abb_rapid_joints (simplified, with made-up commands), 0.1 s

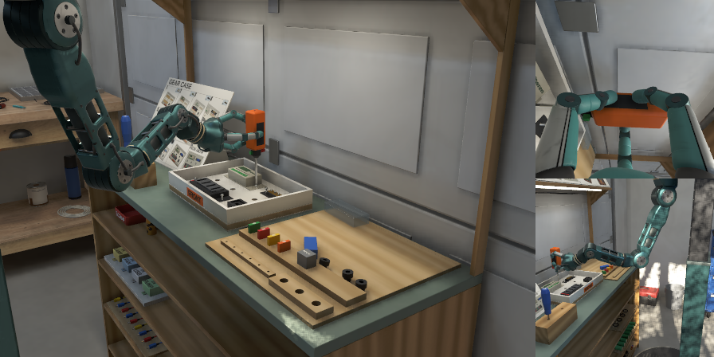R joints -32 16 95 -19 -60 56, 634 200 1026, 99 -16 -2, -6 -46 89, 41, tips 0 -21 147, 19 11 147, -38 22 153. Torso joints 715. Base. Camera -148 -1057 1389, 52 79 -32, 83 -56 -1
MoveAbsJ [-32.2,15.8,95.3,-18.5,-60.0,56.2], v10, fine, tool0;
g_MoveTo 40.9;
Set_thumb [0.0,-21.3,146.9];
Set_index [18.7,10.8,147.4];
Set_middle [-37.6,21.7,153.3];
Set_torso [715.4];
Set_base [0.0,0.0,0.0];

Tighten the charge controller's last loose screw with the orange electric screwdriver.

MoveAbsJ [-32.6,15.6,94.0,-19.0,-59.8,58.2], v100, fine, tool0;
g_MoveTo 26.1;
Set_thumb [0.0,-17.0,145.4];
Set_index [7.2,4.1,141.7];
Set_middle [-5.2,3.5,140.1];
